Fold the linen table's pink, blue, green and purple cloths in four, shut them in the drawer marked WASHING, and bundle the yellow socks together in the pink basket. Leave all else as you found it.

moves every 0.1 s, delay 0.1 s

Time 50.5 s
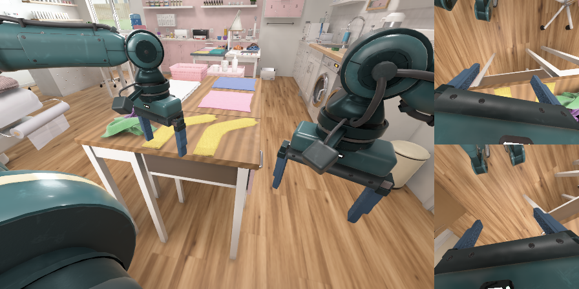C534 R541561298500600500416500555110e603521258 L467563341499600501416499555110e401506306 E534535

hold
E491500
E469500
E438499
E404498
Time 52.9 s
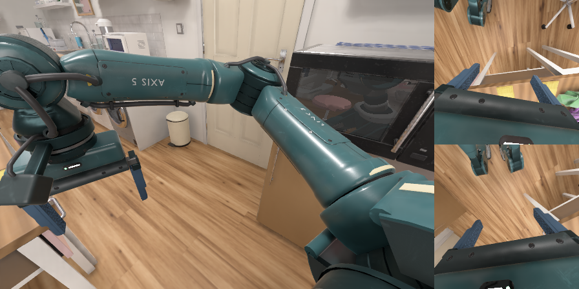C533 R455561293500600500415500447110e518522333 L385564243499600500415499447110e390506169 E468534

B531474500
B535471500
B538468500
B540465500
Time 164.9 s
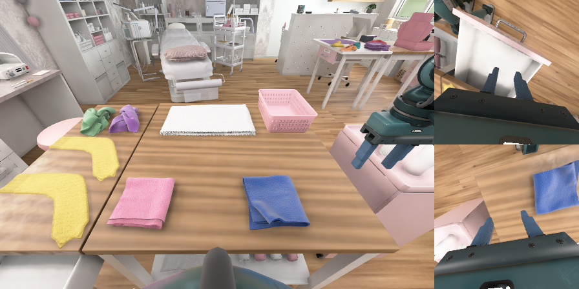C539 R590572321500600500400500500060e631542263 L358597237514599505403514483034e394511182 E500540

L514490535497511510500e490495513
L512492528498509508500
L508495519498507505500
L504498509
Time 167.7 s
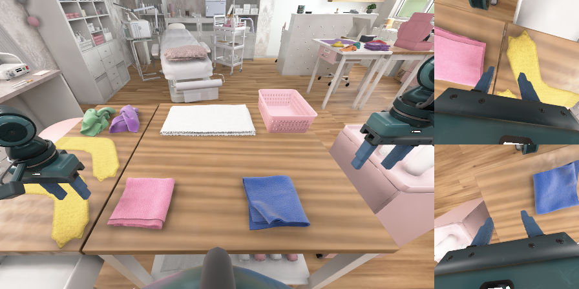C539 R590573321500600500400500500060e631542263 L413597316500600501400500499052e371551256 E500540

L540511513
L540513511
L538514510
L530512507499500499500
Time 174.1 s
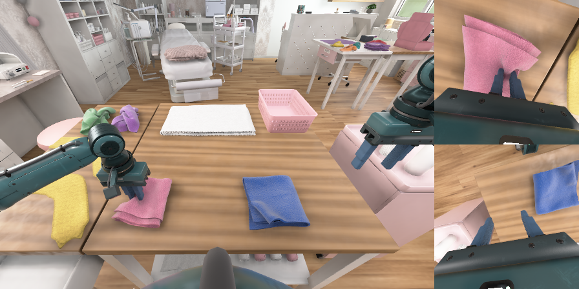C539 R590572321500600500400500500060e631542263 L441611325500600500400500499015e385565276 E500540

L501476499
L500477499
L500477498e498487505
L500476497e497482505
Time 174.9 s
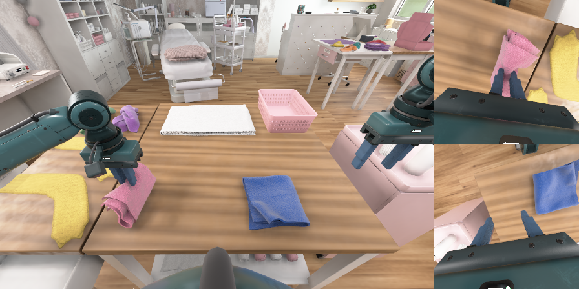C539 R589572321500600500400500500060e631542263 L441592323500600500400500499015e383555279 E500540

L500498500
hold
L500500500
hold
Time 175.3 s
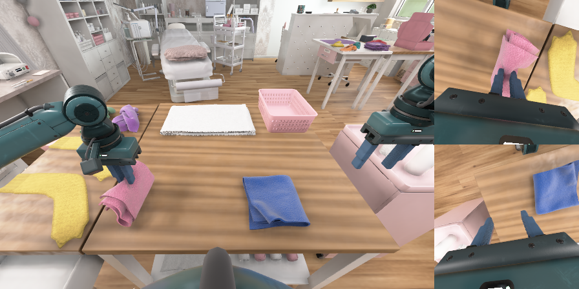C539 R590572321500600500400500500060e631542263 L441590322500600500400500499015e382554279 E500540

hold
hold
hold
hold
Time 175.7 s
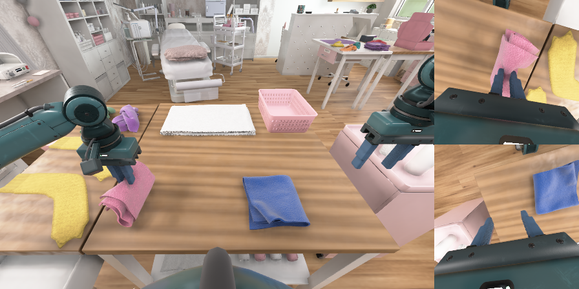C539 R590572321500600500400500500060e631542263 L441591322500600500400500499015e382554279 E500540

hold
hold
hold
hold
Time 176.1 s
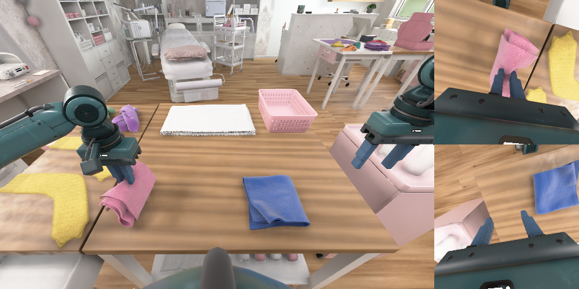C539 R590572321500600500400500500060e631542263 L441591322500600500400500499015e382554279 E500540

hold
hold
hold
hold
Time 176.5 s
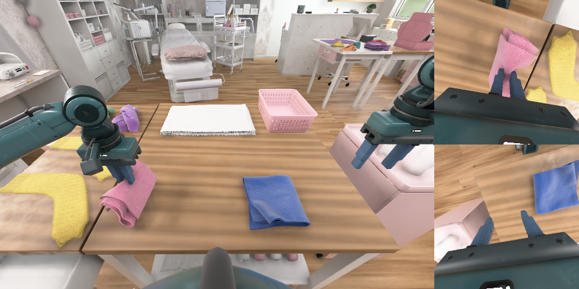C539 R590572321500600500400500500060e631542263 L441591322500600500400500499015e382554279 E500540

hold
hold
L492498498
L484497495
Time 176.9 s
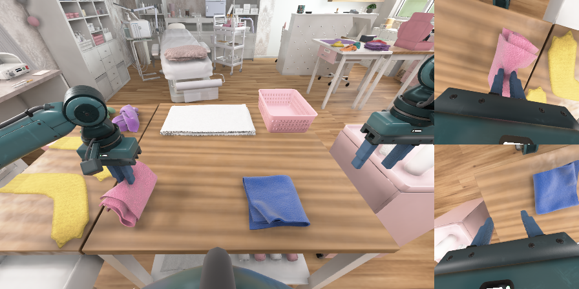C539 R590572321500600500400500500060e631542263 L441591322500600500400500499015e382553278 E500540

L476495491500501500500
L470494489
L467495488500500501500
L467496486
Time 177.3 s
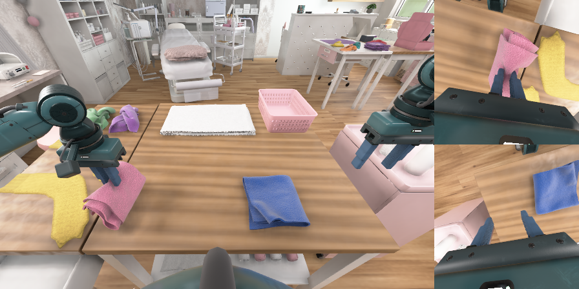C539 R590572321500600500400500500060e631542263 L430588318500600500400500500015e375550267 E500540

L467496486
L468497485500500500500
L468499484
L469500483
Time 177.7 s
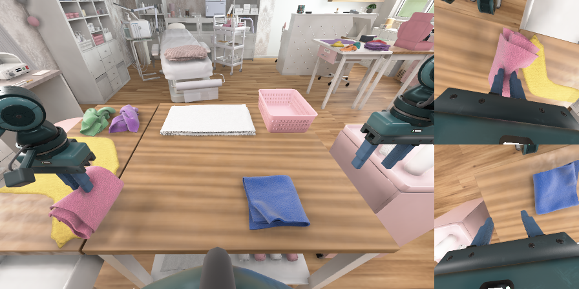C539 R590572321500600500400500500060e631542263 L416587312500600500400500500015e369544252 E500540

L469500482
L469500482
L470500482
L470501481
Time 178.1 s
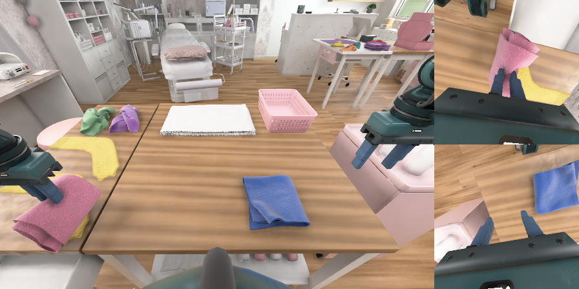C539 R590572321500600500400500500060e631542263 L402587304500600500400500500014e367537236 E500540

L471501480
L472501479
L473501479501500501500
L473501478e507486467
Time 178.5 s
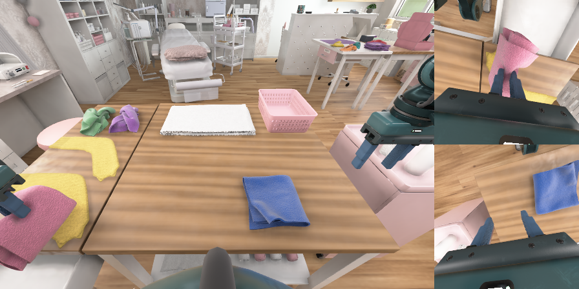C539 R590572321500600500400500500060e631542263 L390588295500600500400500500014e368528222 E500540

L473501476
L474501476
L476502474
L478503472
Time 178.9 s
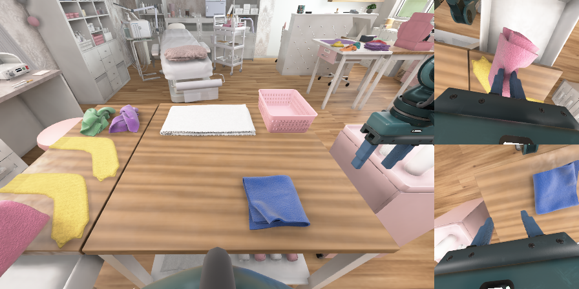C539 R590572321500600500400500500060e631542263 L379589285500600500400500500014e373523209 E500540

L479505471
L481506472
L482507472
L482509471
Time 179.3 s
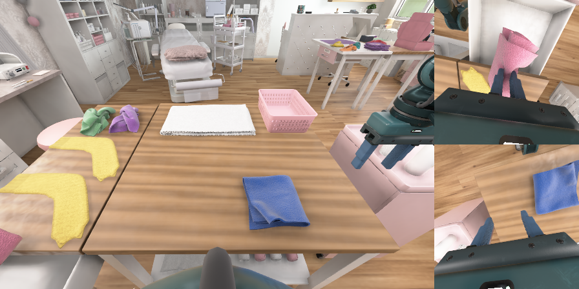C539 R590572321500600500400500500060e631542263 L371591272500600500400500500014e379518198 E500540

L483512471
L484515473
L489523482
L495530491e497507501
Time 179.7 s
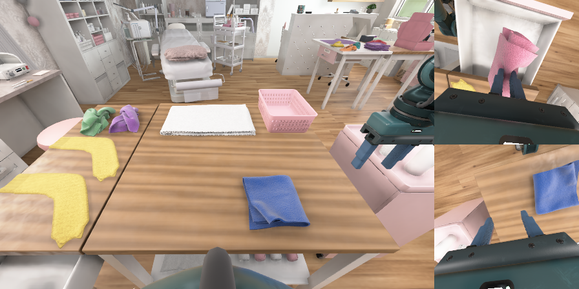C539 R590572321500600500400500500060e631542263 L364597260500600500400500500014e383517192 E500540

L499534497
L500535499
L501535500
L501535500
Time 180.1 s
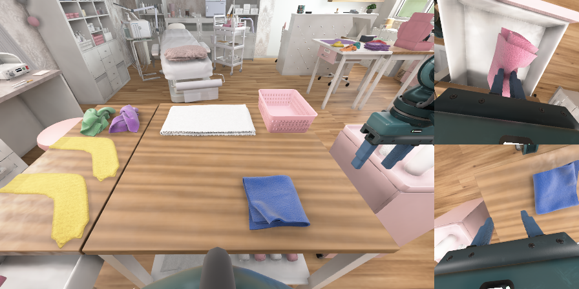C539 R590572321500600500400500500060e631542263 L364612259500600500400500500014e379520196 E500540

L500535500
L500535500e490512514
L500535500500499501500
L498534501
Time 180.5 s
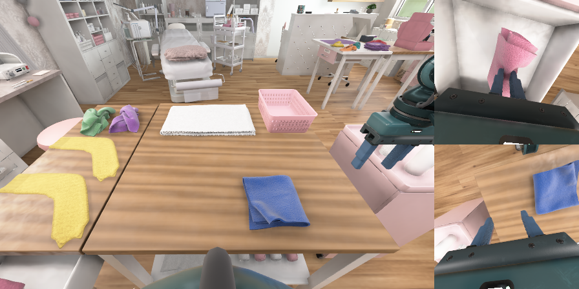C539 R590572321500600500400500500060e631542263 L364627259500600500400500500014e375525203 E500540

L488529500
L479525500
L481526500
L489529501
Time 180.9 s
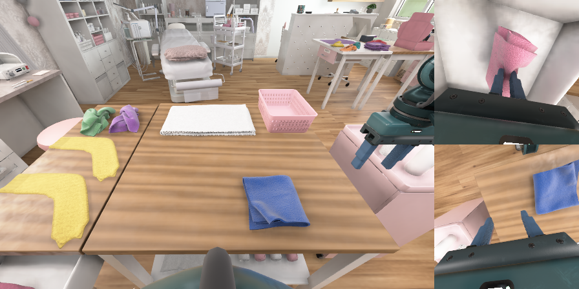C539 R590572321500600500400500500060e631542263 L358640259499600500400499500014e371529211 E500540

L497525501
L501518500
L502509499
hold
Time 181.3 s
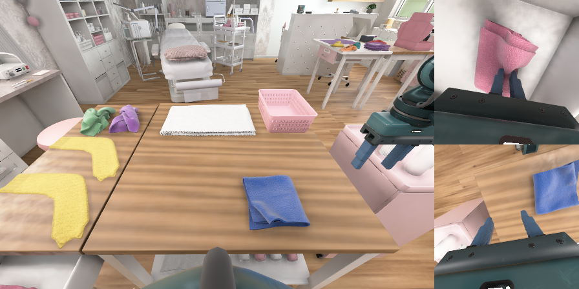C539 R590572321500600500400500500060e631542263 L357649259499600499400499500014e369533217 E500540

hold
hold
hold
L500501501500499499500
L500503501
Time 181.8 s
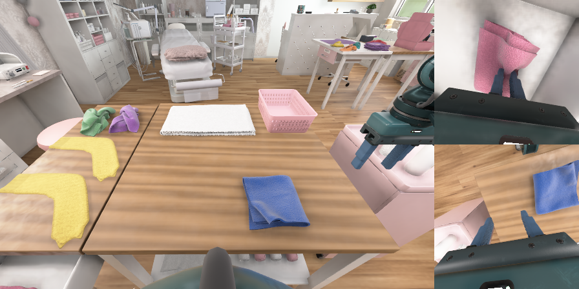C539 R590572321500600500400500500060e631542263 L357649259499600500400499500014e369533217 E500540

L500505500
L500506500
L500506500
L500499500
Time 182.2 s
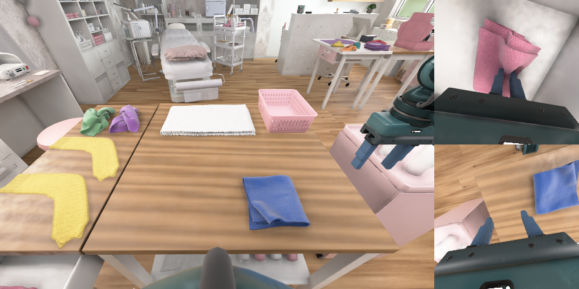C539 R589572321500600500400500500060e631542263 L357651259500600500400500500014e368534219 E500540

hold
hold
hold
hold
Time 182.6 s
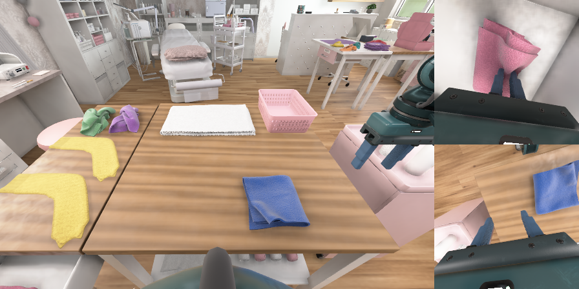C539 R590572321500600500400500500060e631542263 L357650259500600500400500500014e368533218 E500540

hold
L500501500500500500540
L500501500501500500540
L500501499501500500540
L500500499500500500529
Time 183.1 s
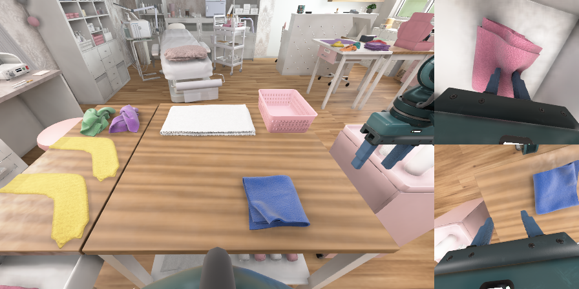C539 R590572321500600500400500500060e631542263 L357651259500600501400500500036e369533218 E500540

hold
hold
hold
hold
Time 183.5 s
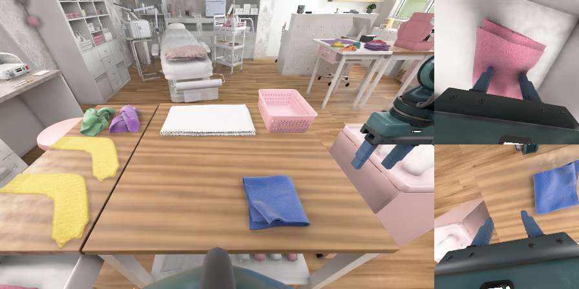C539 R590572321500600500400500500060e631542263 L357651259500600500400500500056e369533218 E500540

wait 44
L500491500
L499481500
L500470500
L501464500
